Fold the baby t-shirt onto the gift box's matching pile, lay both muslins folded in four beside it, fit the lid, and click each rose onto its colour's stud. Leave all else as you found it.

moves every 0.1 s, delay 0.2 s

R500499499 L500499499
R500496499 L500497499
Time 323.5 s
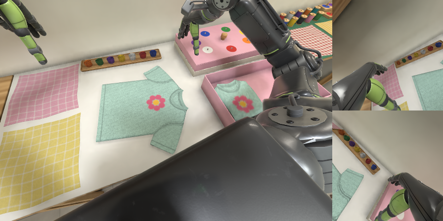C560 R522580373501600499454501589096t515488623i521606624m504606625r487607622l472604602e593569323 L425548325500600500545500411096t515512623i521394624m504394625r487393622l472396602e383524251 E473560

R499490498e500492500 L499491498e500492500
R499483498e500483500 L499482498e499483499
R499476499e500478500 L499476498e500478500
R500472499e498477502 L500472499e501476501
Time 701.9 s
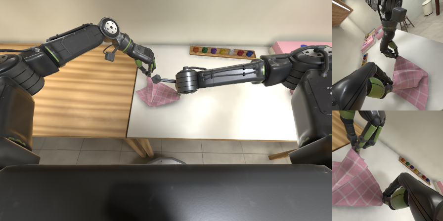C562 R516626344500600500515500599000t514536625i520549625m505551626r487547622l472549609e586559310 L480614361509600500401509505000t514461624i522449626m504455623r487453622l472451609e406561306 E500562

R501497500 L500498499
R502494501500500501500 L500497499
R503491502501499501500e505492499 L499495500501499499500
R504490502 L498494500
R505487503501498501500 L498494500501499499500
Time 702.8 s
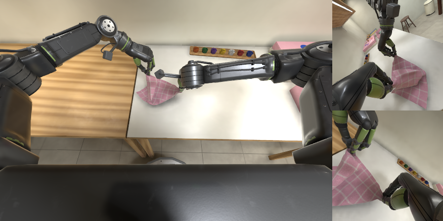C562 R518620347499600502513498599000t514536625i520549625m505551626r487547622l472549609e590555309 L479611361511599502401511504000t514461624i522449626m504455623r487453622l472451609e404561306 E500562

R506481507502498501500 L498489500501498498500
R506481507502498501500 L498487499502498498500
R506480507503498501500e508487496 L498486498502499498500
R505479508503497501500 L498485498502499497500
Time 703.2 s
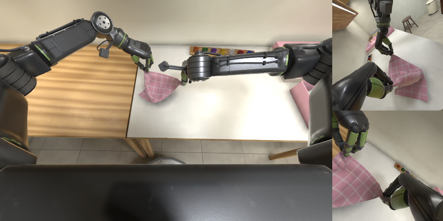C562 R520613350497600505510495599000t514536625i520549625m505551626r487547622l472549609e594551307 L478608362513599504401513503000t514461624i522449626m504455623r487453622l472451609e402560304 E500562

R505479508503496501500 L498485497503498496500
R506478509503496501500 L498483497503498496500
R505478508503497501500 L498482497503498496500
R505477509504497501500 L499481497503498496500e492493495
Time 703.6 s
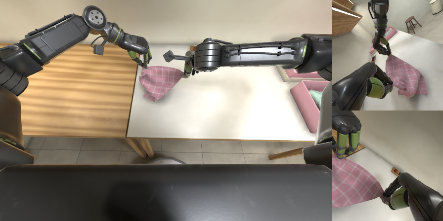C562 R523604354495599509505491599000t514536625i520549625m505551626r487547622l472549609e598546305 L478601362517598508402517501000t514461624i522449626m504455623r487453622l472451609e398558302 E500562

R504477508504496501500 L499481497503498496500
R505477507503496501500 L499480497503498496500
R504477506503497501500 L499480497503498497500
R503477506504498501500 L499478498503498498500
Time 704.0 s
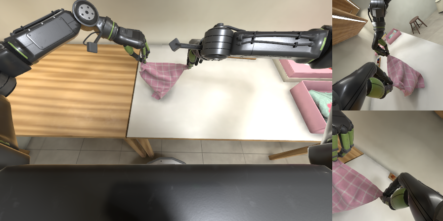C562 R525595358493599514500486599000t514536625i520549625m505551626r487547622l472549609e601542303 L477594361523597513403523499000t514461624i522449626m504455623r487453622l472451609e395556300 E500562

R503477504504498501500 L499478498503499498500
R502477503504499501500e504489496 L499479498503500499500
R502477502504500500500 L499478499504500500500
R502478501503500500500 L499477500504500500500
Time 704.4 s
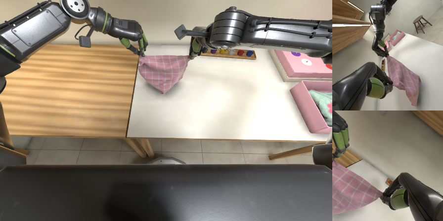C562 R526585361491598518497481598000t514536625i520549625m505551626r487547622l472549609e604539300 L476585361526595518404527497000t514461624i522449626m504455623r487453622l472451609e392554298 E500562

R502479499503500500500 L499478500503500500500
R501478499504500500500 L499478500503500500500
R501479499504500500500 L499479500504500500500
R501482498503500500500 L499482500503500500500
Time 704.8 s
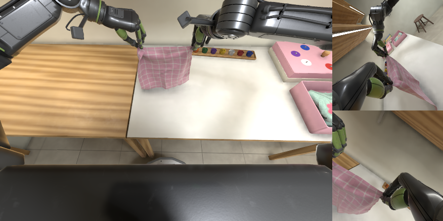C562 R527576362491597523496476597000t514536625i520549625m505551626r487547622l472549609e605535299 L476576361526594523404527499000t514461624i522449626m504455623r487453622l472451609e391551297 E500562

R501485498502500500500 L499485500502500500500e500491501
R500489498 L500488500502500500500
R500492499501500500500 L500491499
R500495499 L500495499
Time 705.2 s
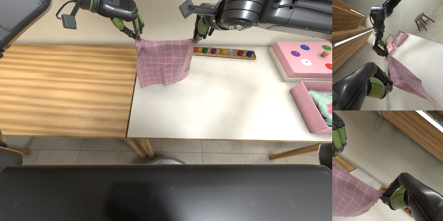C562 R527569362491596528496472596000t514536625i520549625m505551626r487547622l472549609e605533298 L476569362526593526404527500000t514461624i522449626m504455623r487453622l472451609e391548297 E500562

hold
hold
hold
hold
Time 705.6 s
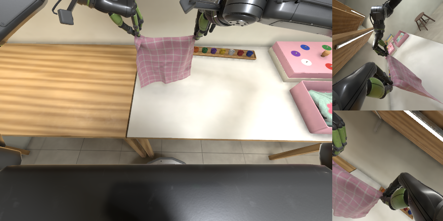C562 R527567362491595528496471596000t514536625i520549625m505551626r487547622l472549609e605532298 L475567362526593528404527500000t514461624i522449626m504455623r487453622l472451609e391546297 E500562

hold
hold
hold
hold
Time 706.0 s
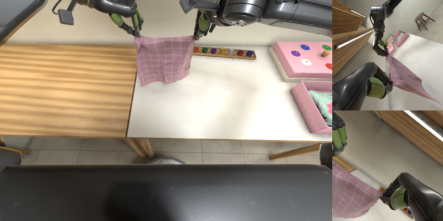C562 R527567361491595528496471596000t514536625i520549625m505551626r487547622l472549609e605532298 L475567362526593528404527500000t514461624i522449626m504455623r487453622l472451609e391546297 E500562

hold
hold
hold
hold
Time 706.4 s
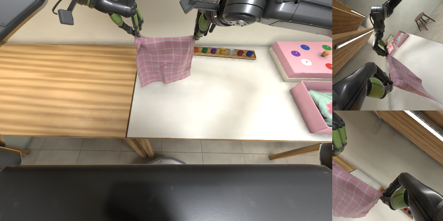C562 R527567361491595528496471596000t514536625i520549625m505551626r487547622l472549609e605532298 L475567362526593528404527500000t514461624i522449626m504455623r487453622l472451609e391546297 E500562

hold
hold
hold
hold
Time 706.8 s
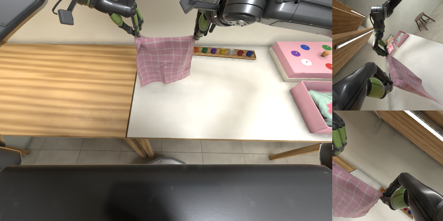C562 R527567361491595528496471596000t514536625i520549625m505551626r487547622l472549609e605532298 L475567362526593528404527500000t514461624i522449626m504455623r487453622l472451609e391546297 E500562

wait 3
R500500499 L500500499501500500500
R500501500501500500500 L500501500
R500503500 L500503501
R500505500501500500500 L501505501501500500500
R500506500502500500500e499502501 L501507501
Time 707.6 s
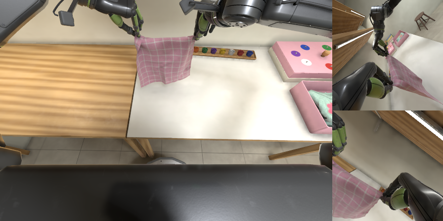C562 R527567362491595529496471595000t514536625i520549625m505551626r487547622l472549609e605532298 L475567362526592528404527501000t514461624i522449626m504455623r487453622l472451609e391547297 E500562

R500507499502500500500e498501501 L500508500502500500500
R500508497502500500500 L500508498
R500508495502500500500 L500508496
R500507492500500500500 L500507493
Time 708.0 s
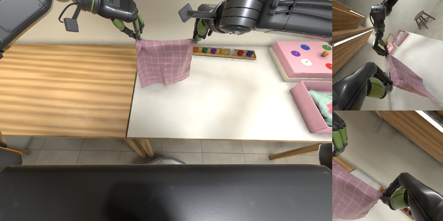C562 R527570362491595531496469595000t514536625i520549625m505551626r487547622l472549609e605533298 L475570363526592530404527501000t514461624i522449626m504455623r487453622l472451609e391548297 E500562

R500507490498500499500 L500507490498500500500
R500507487497500499500 L500506486497500500500
R500506484496500500500 L500506484496500500500
R501505481496501501500 L500506481496500500500
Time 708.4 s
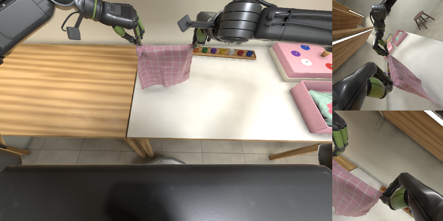C562 R527574359492595531496469595000t514536625i520549625m505551626r487547622l472549609e606535298 L475574360526592529404527501000t514461624i522449626m504455623r487453622l472451609e389550295 E500562

R500505480495500500500 L500506479496501500500
R500506479494500500500 L500505479495500500500
R500505479494500500500 L500505479493500500500e494499493
R500506478493500500500 L500506478492500500500e495499494
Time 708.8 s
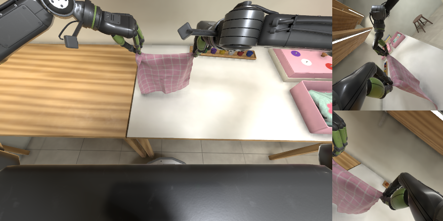C562 R527577351492597524496476597000t514536625i520549625m505551626r487547622l472549609e607535297 L475577352526594523404527500000t514461624i522449626m504455623r487453622l472451609e386551292 E500562

R500506478493500500500 L501506478493500500500e495500494
R500508478492500500500 L500509478493500500500e495502494
R500508479492500500500 L500508479493500500500
R500510479492500500500e500498499 L500510479492500500500
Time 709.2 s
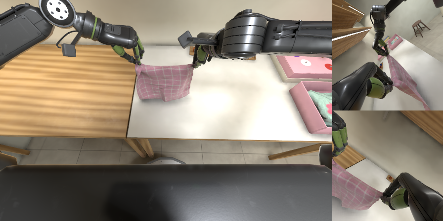C562 R527581342492599514496485599000t514536625i520549625m505551626r487547622l472549609e608536296 L475581343526596513404527496000t514461624i522449626m504455623r487453622l472451609e383552289 E500562

R500511480492500500500e499499500 L500511480492501500500
R500513482492500500500 L500513481491501500500
R500514483492500500500 L500514483492500500500
R500515483492500500500 L500515484492500500500
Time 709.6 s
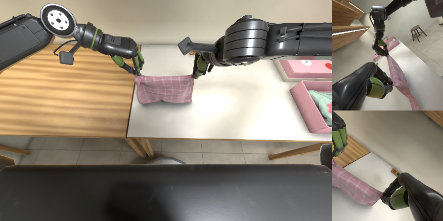C562 R526585333492600503497497600000t514536625i520549625m505551626r487547622l472549609e608535296 L475586334526596502404526494000t514461624i522449626m504455623r487453622l472451609e381552287 E500562

R500515484492500500500 L500515484492500500500
R500515486493500500500 L501514485493500500500
R500515487494500500500 L501514487494500500500
R500514488495500500500 L500513488495500501500
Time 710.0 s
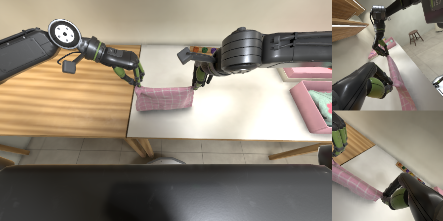C562 R526592326492599491497509600000t514536625i520549625m505551626r487547622l472549609e608538297 L475592327526596490404525490000t514461624i522449626m504455623r487453622l472451609e380555285 E500562

R500512489495500500500 L500513489496500501500
R500510491496500501500 L500511491496500500500
R500508493497500501500 L500508493496500500500
R501506495497500500500 L500505495
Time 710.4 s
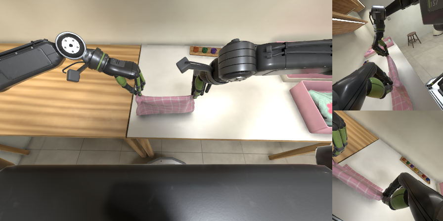C562 R526598321491598483497516599000t514536625i520549625m505551626r487547622l472549609e608541297 L475598322525595483404524489000t514461624i522449626m504455623r487453622l472451609e380557284 E500562

R501504496 L500504496499500500500
R500502497499500500500 L500502497499500500500
hold
hold
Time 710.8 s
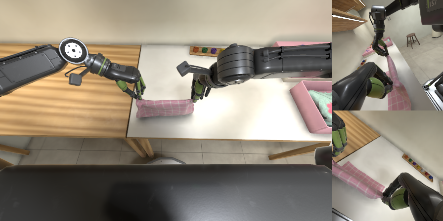C562 R526601319491598480497520598000t514536625i520549625m505551626r487547622l472549609e608543297 L475601320526595480404524488000t514461624i522449626m504455623r487453622l472451609e380559283 E500562

hold
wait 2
R501501499 L501501499
R501503498499500500500 L501503498501500499500
R501505497e500499500 L500505497
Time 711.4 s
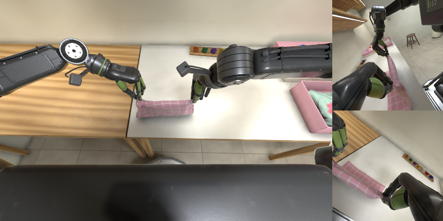C562 R526601319491598480497520598000t514536625i520549625m505551626r487547622l472549609e608543297 L475601320526595480404523488000t514461624i522449626m504455623r487453622l472451609e380559283 E500562

R501506497498500500500 L500506497501499498500e498500497
R502508497497500500500 L500509496501499498500
R502511497497500500500 L500510496502500498500
R502512498497500500500 L500512497502500498500
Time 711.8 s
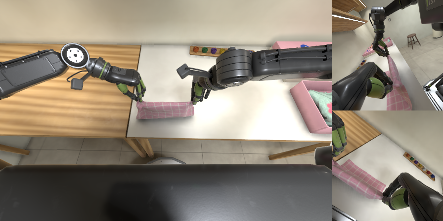C562 R526604319491597477497523597000t514536625i520549625m505551626r487547622l472549609e608543297 L475604319528594481404526487000t514461624i522449626m504455623r487453622l472451609e379559282 E500562

R502511500497500500500 L500512500502499498500
R501511502497500500500 L500512502500499498500
R501512503497500500500 L500511504499500497500
R501512504497500500500 L500511506499500497500
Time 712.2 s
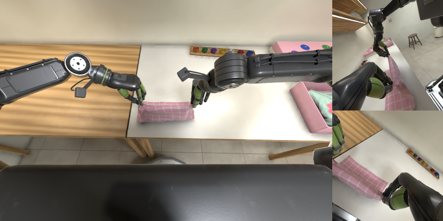C562 R527609318491596473497527596000t514536625i520549625m505551626r487547622l472549609e608546297 L475609319531594483405529487000t514461624i522449626m504455623r487453622l472451609e378562281 E500562

R501512506497500500500 L500512508499499497500
R500512508497500500500 L500512509498499497500
R500512509498500500500 L500513511498499497500
R501512510498500500500 L500512512498499497500
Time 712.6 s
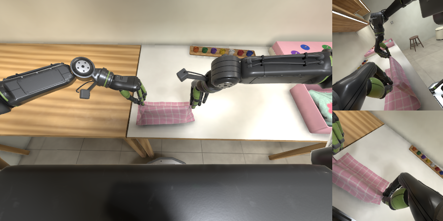C562 R527615321491594468497532595000t514536625i520549625m505551626r487547622l472549609e608548298 L475615322535592482407533486000t514461624i522449626m504455623r487453622l472451609e380566281 E500562

R501512510497500500500 L499512512498499497500
R501512511497500500500 L500513512499500497500
R501513511498500500500 L500513512499499497500
R501513510498500500500 L500512512498499497500
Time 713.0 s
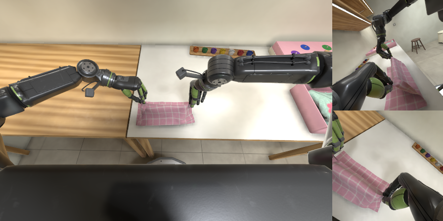C562 R527620325491593464496536593000t514536625i520549625m505551626r487547622l472549609e606551299 L475620328540589479408537484000t514461624i522449626m504455623r487453622l472451609e383570283 E500562

R501512509497500500500 L500512511498499497500
R501511508e495501504 L500511510
R501510507499500500500e496502503 L500510509500499498500
R501510507499500500500e497505502 L500510507500499497500
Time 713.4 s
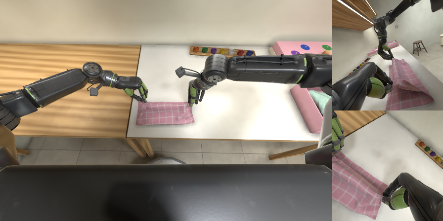C562 R527626330491591460496540591000t514536625i520549625m505551626r487547622l472549609e604554300 L475626333544587477410540482000t514461624i522449626m504455623r487453622l472451609e387576285 E500562

R501510505e496507502 L500510505499499497500
R501508504499500500500e497503502 L500509505499499497500
R501506503 L500507504
R501504502499500500500 L500504502500500499500
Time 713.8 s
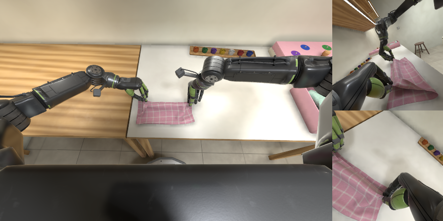C562 R528631332491590458496542591000t514536625i520549625m505551626r487547622l472549609e602556301 L475631336548585476412544480000t514461624i522449626m504455623r487453622l472451609e390580286 E500562

R501503501 L500502501
R500501500 L500501500
hold
hold
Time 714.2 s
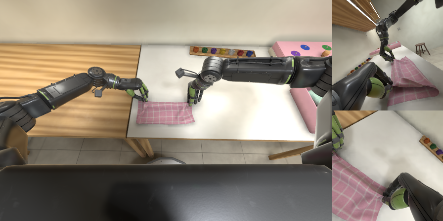C562 R528633334491590457496543590000t514536625i520549625m505551626r487547622l472549609e601557302 L475633337549584476413545480000t514461624i522449626m504455623r487453622l472451609e392582287 E500562

Ri500490496 L500499499500500499500
Rt502513495i501497498m500500498r500505500l499505501 Lt502490496i499505498m500495501r500494501l499495501
Rt501500499i501511502m499510500r500510500l499513501 Lt501503499i500492500m499486502r500489500l499488501
Rt501490499i501518501m499515500r499519500l500521501 Lt501513500i499485500m499478503r500481500l499481500
Rt501488500i500519501m500514500r501514500l500513500 Lt501516501i499483500m500483501r501487500l501485499
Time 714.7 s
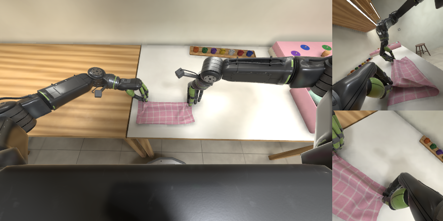C562 R528633334491590457496543590000t514536625i520549625m505551625r487548622l472550610e601557302 L475633337550583476414546480000t514460624i522449626m504454623r487452622l472450610e392582287 E500562

Rt500490500i500514499m500509500r501509500l501505499 Li500489499m501490500r501490500
Ri500505499r501505500l501503499 Lt500504500i500496499r500495500l501496499
Rt500499500m500501500r500503500
Ll500499500
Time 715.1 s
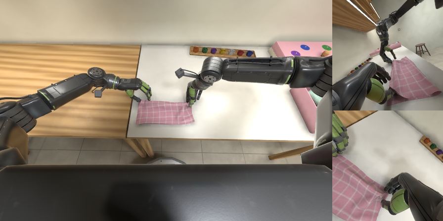C562 R528633334491590457496543590027t515526624i521568626m504567625r488566622l472567610e601557302 L475633337550583476414546480027t515474624i521432626m504433625r488434622l472431609e392582287 E500562

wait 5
L500499500
L499499500
R500498500 L498499501
L496500502
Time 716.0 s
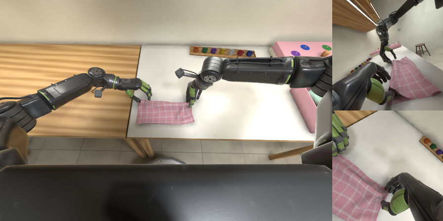C562 R528633334491590457496543590029t515525624i521568626m504568625r488569622l473570610e601557302 L475633338550583476414546480028t515475624i521432625m504431625r487431622l472429609e392582287 E500562

R500497500 L496500502
R500496500 L496499502e500496503
R500496500 L495499502
R500496500 L494498502
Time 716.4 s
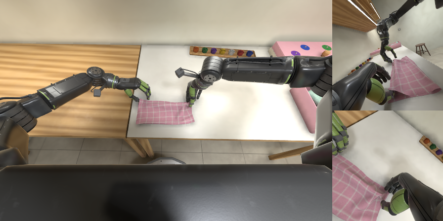C562 R528632334491590457496543590029t515525624i521568626m504568625r488569622l473570610e601556302 L474633339550583476414546480028t515475624i521432625m504431625r487431622l472429609e392582287 E500562

R500495500 L495498502
R501494500 L495497502
R501494500501499501500 L495496502500500501500
R501493500503497501500 L494495502501500502500
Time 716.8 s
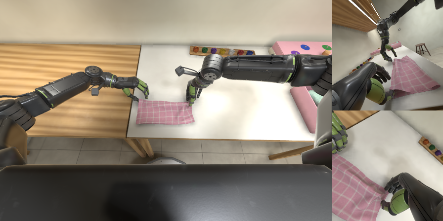C562 R528631334491590457496543590029t515525624i521568626m504568625r488569622l473570610e601556302 L471633340550583476414546480028t515475624i521432625m504431625r487431622l472429609e392581287 E500562

R501492499505495501500 L494494501502501503500
R501490499506493502500 L495493501502501503500
R501490499507492503500 L495491501503501504500
R501490498508492503500 L496491501503501504500
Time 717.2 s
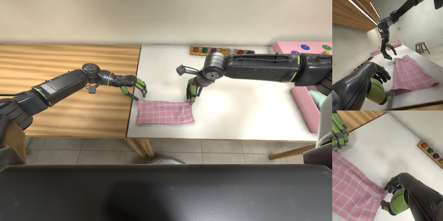C562 R528628334492591460492540592029t515525624i521568626m504568625r488569622l473570610e603555301 L469631341548585477412544481028t515475624i521432625m504431625r487431622l472429609e391579287 E500562

R501490497508492502500 L497490502503500504500
R501489497507492502500 L498490502503500504500
R500489497507492502500 L499489502503501504500
R500490496507492503500 L501489502502501504500
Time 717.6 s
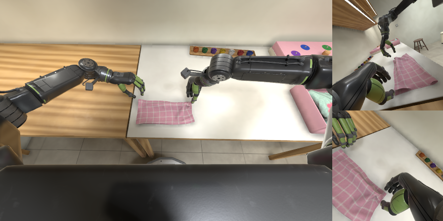C562 R528624335493595470480528594029t515525624i521568626m504568625r488569622l473570610e607553298 L467628342543588480410540483028t515475624i521432625m504431625r487431622l472429609e389576288 E500562

R499491495507490502500 L503489504503501505500
R498491495508487501500 L505489504504501506500
R497491495508485501500 L509489504505501507500
R497492494508484501500 L510489505505501508500
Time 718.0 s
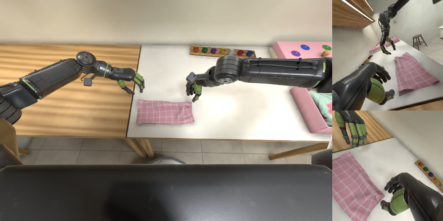C562 R528620334493597479467518593029t515525624i521568626m504568625r488569622l473570610e611553294 L466624344537592483407534486028t515475624i521432625m504431625r487431622l472429609e388573289 E500562

R496493493508483501500e505494495 L512489505505501508500
R495493493508482501500 L514488506505501508500
R495493493508483500500 L515489506505501508500e509484514
R496493492508484500500 L515489506505500508500
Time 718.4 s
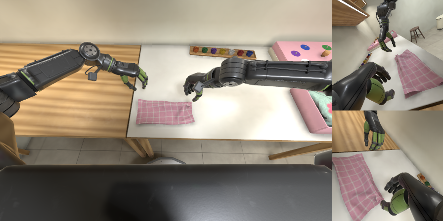C562 R527617332496599490445507584029t515525624i521568626m504568625r488569622l473570610e613551292 L470620346526596490404525489028t515475624i521432625m504431625r487431622l472429609e390568292 E500562

R496494493507485501500 L514489505504500508500
R496495494506486501500 L513491504504501507500
R496496494505490500500 L511493503503501505500
R497497496503493500500 L507495502502500503500
